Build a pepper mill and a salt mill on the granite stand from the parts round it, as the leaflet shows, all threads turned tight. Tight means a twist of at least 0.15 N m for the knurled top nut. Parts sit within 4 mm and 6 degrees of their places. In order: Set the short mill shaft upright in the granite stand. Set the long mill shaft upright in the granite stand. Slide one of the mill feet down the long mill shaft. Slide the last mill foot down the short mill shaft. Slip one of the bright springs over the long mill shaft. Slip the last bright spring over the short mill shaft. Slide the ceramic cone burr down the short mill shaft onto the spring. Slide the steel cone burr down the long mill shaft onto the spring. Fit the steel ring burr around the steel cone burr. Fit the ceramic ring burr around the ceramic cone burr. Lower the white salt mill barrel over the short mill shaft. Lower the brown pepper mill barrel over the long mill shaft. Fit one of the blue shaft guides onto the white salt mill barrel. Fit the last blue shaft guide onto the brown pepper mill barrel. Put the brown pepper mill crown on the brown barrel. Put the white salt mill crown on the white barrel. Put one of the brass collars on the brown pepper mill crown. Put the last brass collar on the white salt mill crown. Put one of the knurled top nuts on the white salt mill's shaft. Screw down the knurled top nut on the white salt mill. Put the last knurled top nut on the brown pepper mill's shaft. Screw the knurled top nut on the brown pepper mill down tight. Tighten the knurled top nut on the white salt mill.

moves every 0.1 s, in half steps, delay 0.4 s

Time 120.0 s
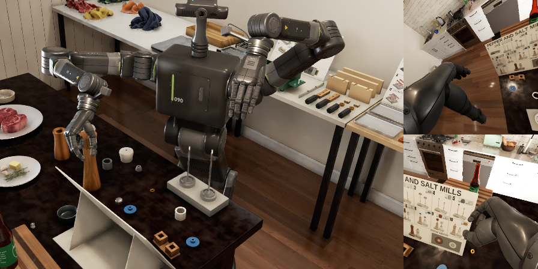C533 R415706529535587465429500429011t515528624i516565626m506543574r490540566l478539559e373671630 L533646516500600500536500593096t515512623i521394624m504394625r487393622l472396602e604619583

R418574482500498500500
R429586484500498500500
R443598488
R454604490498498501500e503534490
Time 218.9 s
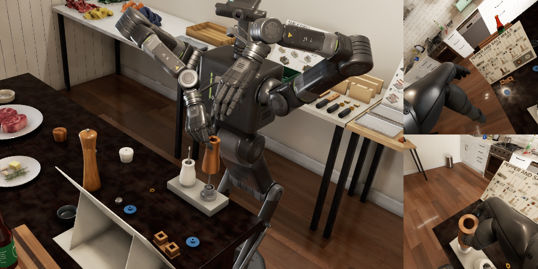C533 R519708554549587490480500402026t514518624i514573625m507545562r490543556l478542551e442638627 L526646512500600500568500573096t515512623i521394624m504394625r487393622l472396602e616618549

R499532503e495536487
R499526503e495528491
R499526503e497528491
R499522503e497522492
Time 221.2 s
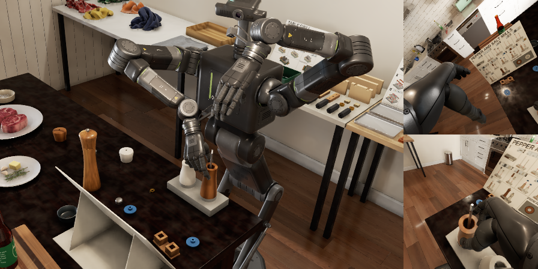C533 R519731554549587490479500402037t515511624i515582625m507543571r490541563l479539556e438657619 L526646512500600500568500573096t515512623i521394624m504394625r487393622l472396602e616618549

R471458453t501508500i501492500m500500499r500500499l501500500e523444505
R471482417t500502500i500498500m499500500r500500501l500500501e537458479
R475504397m500500501e538494457
R476528394l500500501e522544448
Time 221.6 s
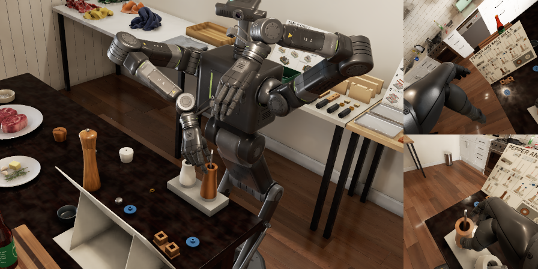C533 R516723554549587489479500402036t515512624i515582625m507543574r490540565l478539558e438649624 L526646512500600500568500573096t515512623i521394624m504394625r487393622l472396602e616618549

R477544398e509582446
R478562406t500499500i500501500e509592448
R480574418498500501500e515600450
R483584427e520600455
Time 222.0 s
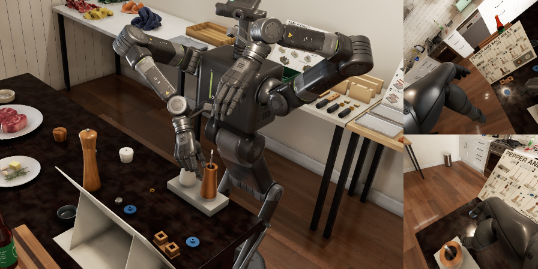C533 R511723535549587490480500402032t515514624i515579625m506543574r490540566l478539559e444647617 L526646512500600500568500573096t515512623i521394624m504394625r487393622l472396602e616618549

R486592435e522612460
R490588446e521616474
R491576463e519610483
R492558477e513586495
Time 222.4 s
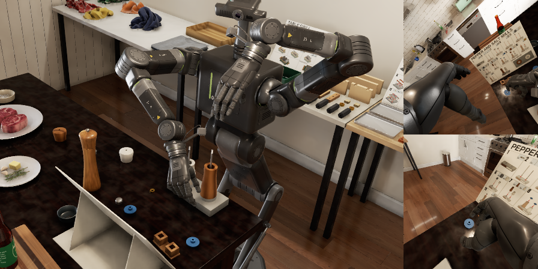C533 R507735519549587490480500402033t515513624i515580625m507543575r490540566l478539560e446661609 L525646512500600500568500573096t515512623i521394624m504394625r487393622l472396602e616618549

R495540491498500501500e510558499
R498524501e506534500
hold
hold
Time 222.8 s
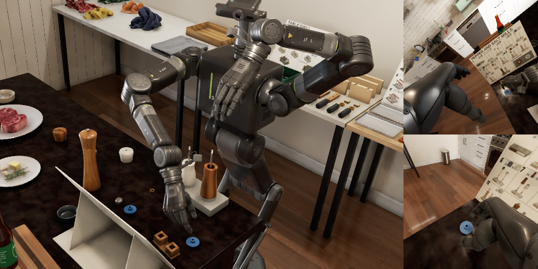C533 R505752508549587490480500402033t515513624i515580625m507543575r490540566l478539560e451686604 L526646512500600500568500573096t515512623i521394624m504394625r487393622l472396602e616618549

R501500502
hold
hold
R501502497
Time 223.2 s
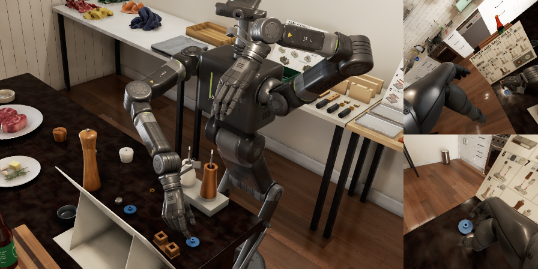C533 R505755508549587490480499402033t515513624i515580625m507543575r490540566l478539560e452690604 L525646512500600500568500573096t515512623i521394624m504394625r487393622l472396602e616618549

R504508492e511522496
R508520487502502499500e523540492
R509528484e528552495
R506530487e527550497
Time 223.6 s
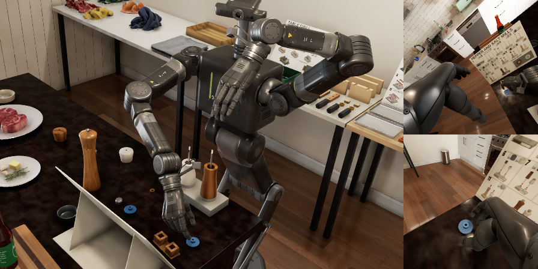C533 R505756507549587490480499402033t515513624i515580625m507543575r490540566l478539560e452691604 L525646512500600500568500573096t515512623i521394624m504394625r487393622l472396602e616618549

R503532497e518546502
R501526502e512536504
R499518503e510528505
R499508503
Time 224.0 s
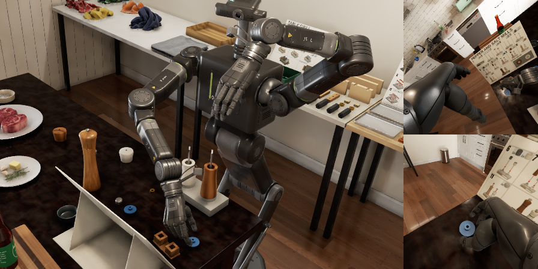C533 R506760504549587490479500402033t515513624i515580625m507543575r490540566l478539560e455697603 L526646512500600500568500573096t515512623i521394624m504394625r487393622l472396602e616618549

hold
R501502504500500500500
hold
hold
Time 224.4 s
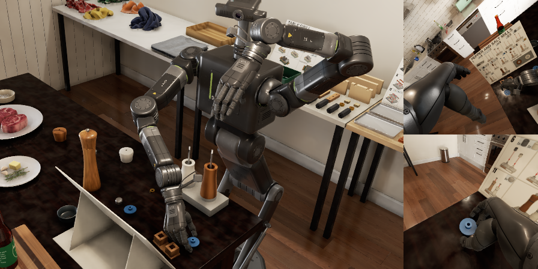C533 R506765504549587490480500402034t515513624i515580625m507543575r490540566l478539560e458705604 L525646512500600500568500573096t515512623i521394624m504394625r487393622l472396602e616618549

hold
R499500503t500503500i500497500e503508501
R499498503t500505500i500495500e503510503
Re501506502
Rt500504500i500495500
Rt500504500i500495500
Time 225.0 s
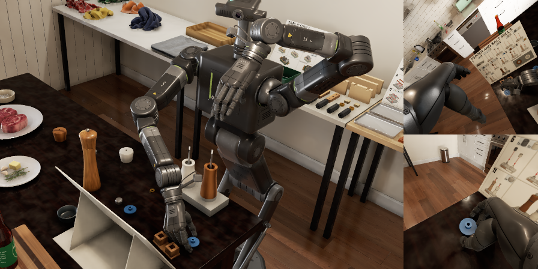C533 R506765504549587490480500402033t515513624i515580625m507543575r490540566l478539560e458705604 L525646512500600500568500573096t515512623i521394624m504394625r487393622l472396602e616618549

Ri500495500
Rt499500500i500499500
Rt500506499i501493499m500500499r500500499l500500499
Rt500513497i501487497m500500497r500500497l501500497
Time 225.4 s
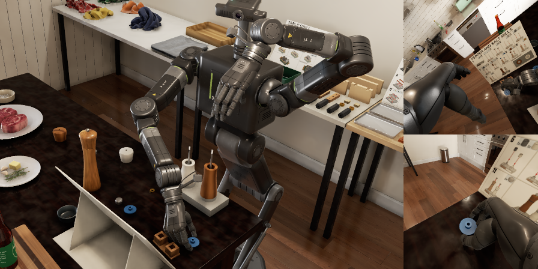C533 R506765504549587490480500402026t516518624i515575625m507543575r490540566l478539560e458706604 L526646512500600500568500573096t515512623i521394624m504394625r487393622l472396602e616618549

Rt501517496i502483496
R501498504t500514497i501487497m500500497r500500497l501501497
R501490504t500507499i501492499m500500497r500500497
R500480506t500505499i501494499m500500497l500500498e497502503
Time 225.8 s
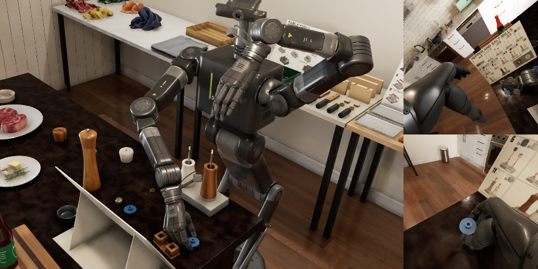C533 R506765504549587490480500402023t516520624i515573625m507543573r490540565l478539558e458706604 L526646512500600500568500573096t515512623i521394624m504394625r487393622l472396602e616618549

R498462513500498500500m500500497r500500497l500500498e485502512
R495450527500496500500m500500497l500500498e469492519
R490436544500494500500m500500497r500501497l500501498e452476525
R486422556500492500500t500508499i500493499m500500497l500501498e442464533
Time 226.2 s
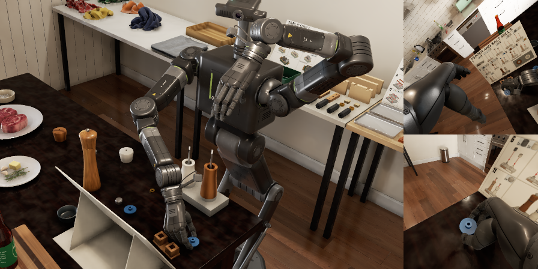C533 R506764504549587490479500402023t515520624i515573625m507543569r490540561l479540555e458706605 L525646512500600500568500573096t515512623i521394624m504394625r487393622l472396602e616618549

R486416564499492498500t501510499i501492499r500501498e439460538
R486414568499490498500t501512498i501490498m500501498r500501498l500501499
R485416573500490500500t501513498i501487497l500501499
R485418577502490499500t501514498i501485497r500501499
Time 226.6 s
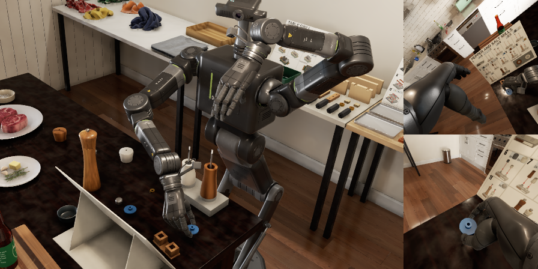C533 R504752511549587492483500401023t515519624i515572625m507543565r490541558l478541553e449703610 L525646512500600500568500573096t515512623i521394624m504394625r487393622l472396602e616618549

R483422584502488499500t501516497i502484496m500501499r500501499
R482428587502488499500
R479436592500488500500e453462565
R478444596501490497500e457464570
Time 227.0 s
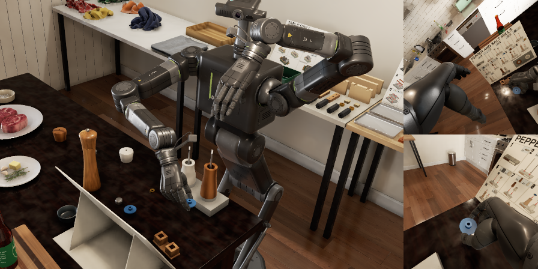C533 R501736525549587494489500401023t515520624i515572625m507544564r490542557l478542551e437695619 L525646512500600500568500573096t515512623i521394624m504394625r487393622l472396602e616618549

R478450601501490497500
R479454603502490499500
R479460598500488500500
R480464594502490499500
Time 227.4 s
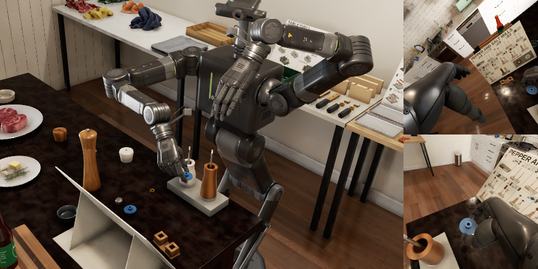C533 R498724541550587497495499400023t515520624i515572625m507545563r490543556l478542551e429689629 L525646512500600500568500573096t515512623i521394624m504394625r487393622l472396602e616618549

R483468580502492499500
R486476564502492499500
R491492541
R495506521
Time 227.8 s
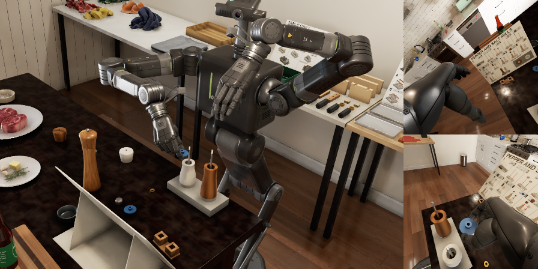C533 R493716560550587500501499400023t515520624i515572625m507545563r490543556l478542551e422685645 L525646512500600500568500573096t515512623i521394624m504394625r487393622l472396602e616618549

Rt501511498i501490498
Rt501506499i500495499
hold
R501498502
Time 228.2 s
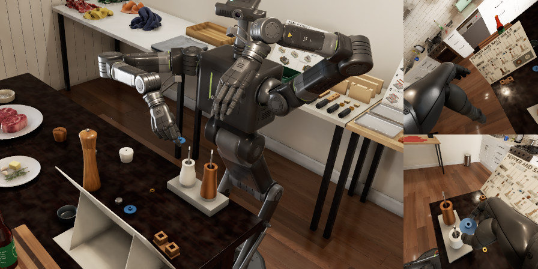C533 R491713572550587503505500400023t515520624i515572625m507545563r490543556l478542551e419683658 L525646513500600500568500573096t515512623i521394624m504394625r487393622l472396602e616618549

Rm500500501
hold
hold
R498500505
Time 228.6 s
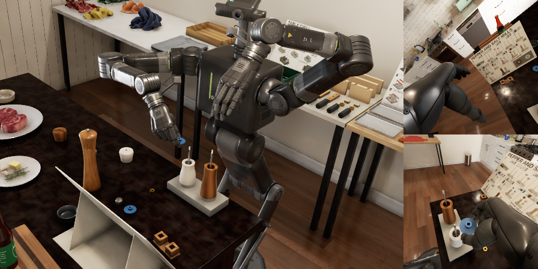C533 R491713572550586503505500400024t516520624i515573625m507545563r490543556l478542551e419684658 L525646512500600500568500573096t515512623i521394624m504394625r487393622l472396602e616618549

hold
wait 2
R506498500
R515498501
R528498501
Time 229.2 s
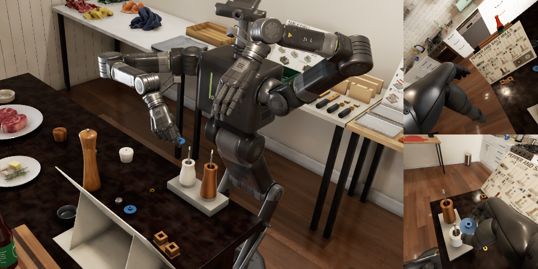C533 R490713573550586503505500400024t516520624i515573625m507545564r490543556l478542551e419684659 L525646512500600500568500573096t515512623i521394624m504394625r487393622l472396602e616618549

R537500502t499506499r500500501
R539502501
R537506502e504496475
R522510503
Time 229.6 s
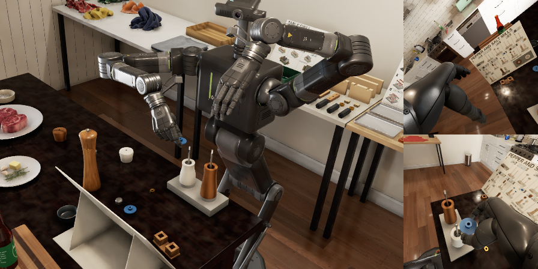C533 R493713573550586503505500400024t516520624i515573625m507545564r490543556l478542551e419684657 L525646512500600500568500573096t515512623i521394624m504394625r487393622l472396602e616618549

R510514503
R499516503
R499512503
R499506503
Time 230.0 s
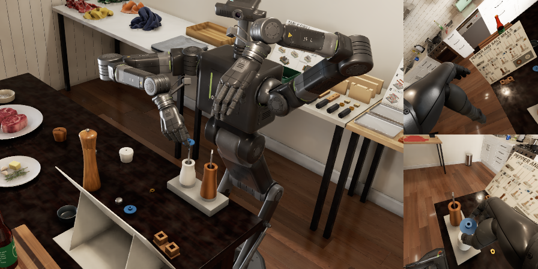C533 R500714573550586503506501400024t515520624i515573625m507545564r490543557l478542551e420683653 L526646512500600500568500573096t515512623i521394624m504394625r487393622l472396602e616618549

hold
hold
hold
R498508501
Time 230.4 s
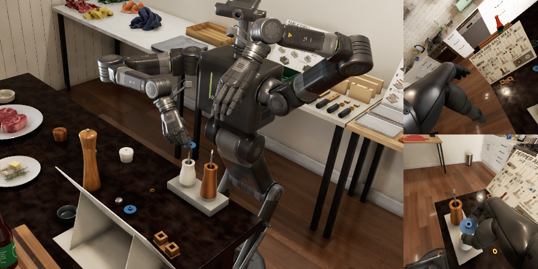C533 R500717573550586503505501400024t515520624i515573625m507545564r490543557l478542551e420685652 L525646512500600500568500573096t515512623i521394624m504394625r487393622l472396602e616618549

R498520501
R498540501
R501556502
R501562502
R501556502
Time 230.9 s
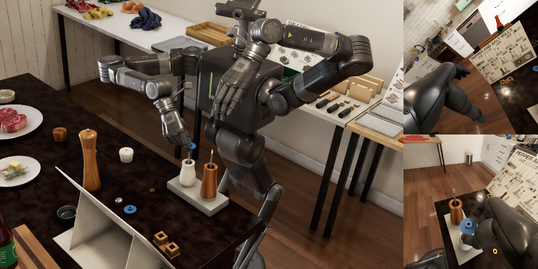C533 R500719573550586503505501400024t515520624i515573625m507545564r490543557l478542551e420686653 L526646512500600500568500573096t515512623i521394624m504394625r487393622l472396602e616618549

R499540503
R499526503
R499512503
hold
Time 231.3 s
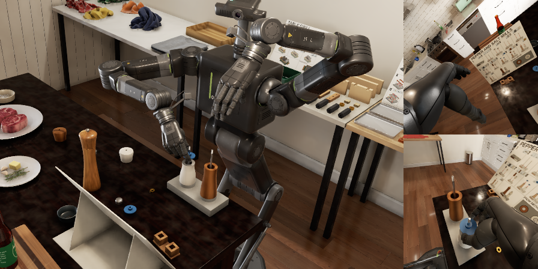C533 R500731572550586503506501400024t515520624i515573625m507545564r490543557l478542551e421693654 L526646512500600500568500573096t515512623i521394624m504394625r487393622l472396602e616618549

hold
hold
Rt500502500i500498500
Rt500499500i500501500
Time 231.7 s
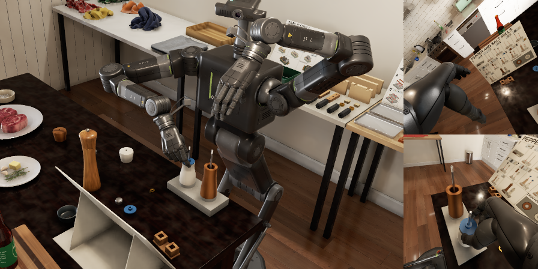C533 R500734573550586503505500400024t515520624i515573625m507545564r490543557l478542551e421695654 L526646512500600500568500573096t515512623i521394624m504394625r487393622l472396602e616618549

Rt500499500i500501500
Rt500498500i500502500
Rt500497500i500502500
Rt500495500i500505500m500500502r500499501l500499501
Ri500505500m500499505r500498503l500500503
Ri500503500m500500506r500497504l500499504
Rm500500506r500499506l501497504
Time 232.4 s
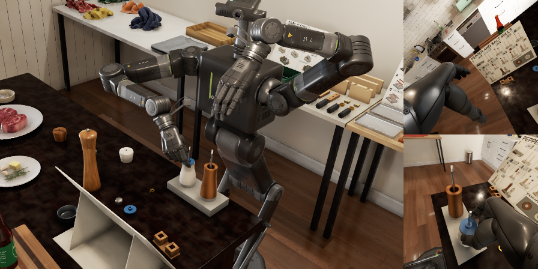C533 R500735573550586503505500400027t515518624i515575625m507545564r490543557l478542551e421695654 L526646512500600500568500573096t515512623i521394624m504394625r487393622l472396602e616618549

Rm500499505l501497504
R496490501m500499504r500501503
R492480501r500500502l500500503
R480462498r500500502e494472506
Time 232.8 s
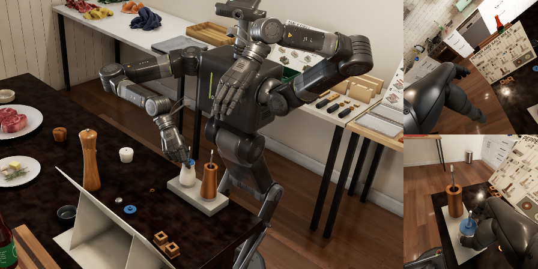C533 R500735573550586503505501400034t515514624i515580625m507545569r490540561l478541555e421696654 L526646512500600500568500573096t515512623i521394624m504394625r487393622l472396602e616618549

R471456495e491464511
R451478481500510500500e491476518
R431512467500520500500
R418538454500526500500
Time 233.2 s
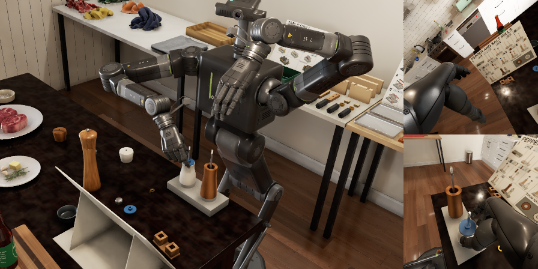C533 R499732573550586503505501400033t515513624i515580625m507544574r490540565l479539559e421693655 L526646512500600500568500573096t515512623i521394624m504394625r487393622l472396602e616618549

R415546449498528501500
R413548450498528501500
R411550451500530500500
R413548450500532500500
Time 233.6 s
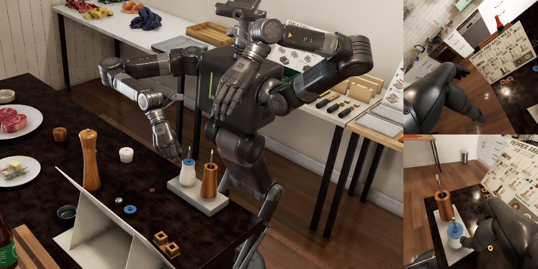C533 R488730567550587499497501400033t515513624i515580625m507544574r490540566l478539559e420691658 L526646512500600500568500573096t515512623i521394624m504394625r487393622l472396602e616618549

R416548449498532501500e506518487
R424544452498526501500
R431540459499522503500
R445538468501518502500
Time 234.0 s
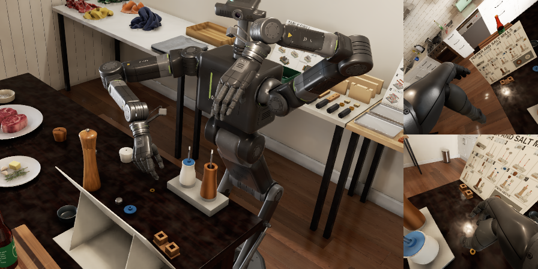C533 R470741556549586489477501403033t515513624i515580625m507544574r490540566l478539559e421697658 L525646512500600500568500573096t515512623i521394624m504394625r487393622l472396602e616618549

R460534478498514501500
R476528487498510501500
R492522496
R498510501
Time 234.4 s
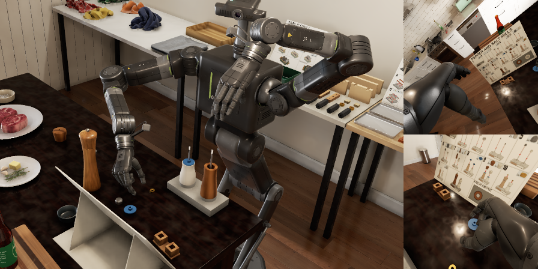C533 R456749547547586481461500408033t515513624i515580625m507544574r490540566l478539559e422699655 L525646512500600500568500573096t515512623i521394624m504394625r487393622l472396602e616618549

R501504502
hold
hold
hold
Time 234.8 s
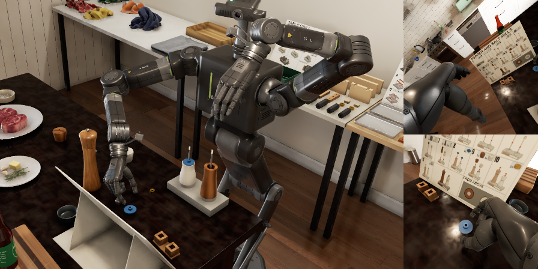C533 R451755544545586477455500411033t515513624i515580625m507544574r490540566l478539559e423703653 L525646512500600500568500573096t515512623i521394624m504394625r487393622l472396602e616618549

R501502497
R503508490
R504520482
R504528480
R502532487
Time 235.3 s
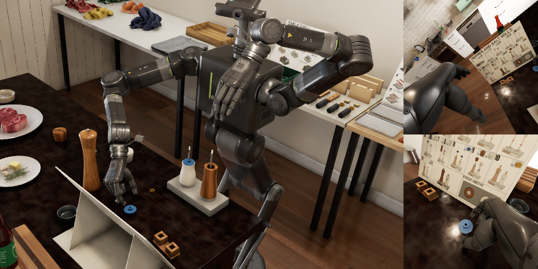C533 R451756543545586477455500411033t515513624i515580625m507544574r490540566l478539559e424703653 L525646512500600500568500573096t515512623i521394624m504394625r487393622l472396602e616618549

R501530496500500500500
R499526503
R499518504
R501508502
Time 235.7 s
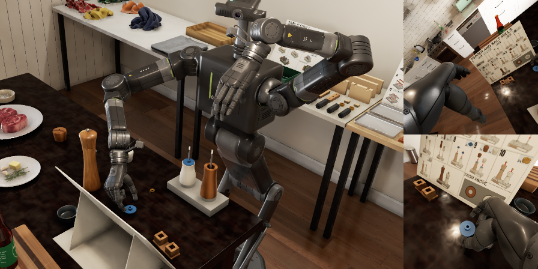C533 R451761540545586477455500411033t515513624i515580625m507544574r490540566l478539559e426706649 L525646512500600500568500573096t515512623i521394624m504394625r487393622l472396602e616618549

hold
R503502501t499500500
hold
hold
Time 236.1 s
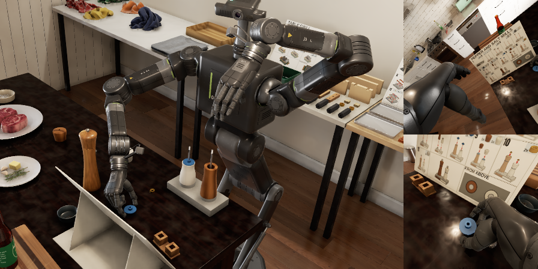C533 R451765540545586477455500411034t516513624i515580625m507544574r490540566l478539559e426708649 L525646513500600500568500573096t515512623i521394624m504394625r487393622l472396602e616618549

R501500502
R501498502t499503500i500497500
Rt499505500i500495500
hold
R501498502t500505500i501495500
Rt500504500i501495500
Rt500504500i500496500
Rt500502500i500499500
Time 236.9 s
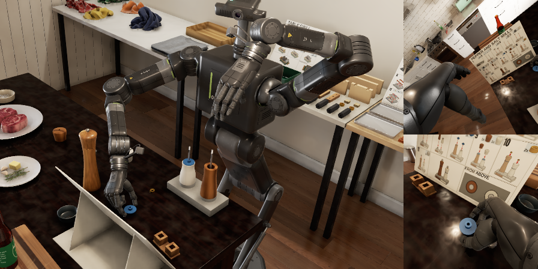C533 R451765540545587477455500411030t515515624i515576625m507544574r490540566l478539559e426708649 L525646512500600500568500573096t515512623i521394624m504394625r487393622l472396602e616618549

Rt500509499i501493499m500500498r500500498l501500499
Rt501515497i502486497m500500497r500500497l501500497
Rt501517496i502484496m500500497
R501496502t500512498i501488498m500500497r500500497l501500497
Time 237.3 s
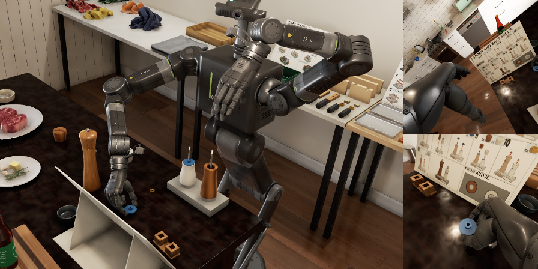C533 R451765540545587477455500411025t516518625i515573625m507544574r490540566l478539559e426708649 L525646512500600500568500573096t515512623i521394624m504394625r487393622l472396602e616618549

R501488502t499507499i500492499m500500497r500500497
R503478503m500500497l500500498e494484500
R517462507t500507499m500500497r499500497l500500498
R534450513m500500497l500501498
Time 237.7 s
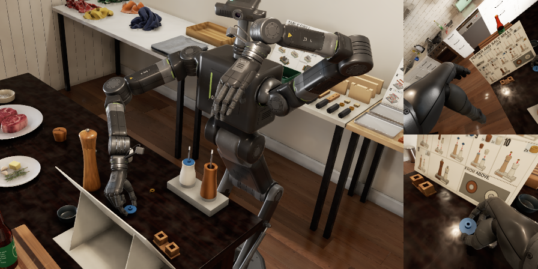C533 R451765540545587477455500411022t516520624i516572625m507544571r491540563l479539557e426708649 L525646512500600500568500573096t515512623i521394624m504394625r487393622l472396602e616618549

R556436521
R568426525t501509498i501490498m500500497r500501498l500501498
R579418527t501508499i501492499m500501498
R582416529t501510499i502490498m500501498l500501499
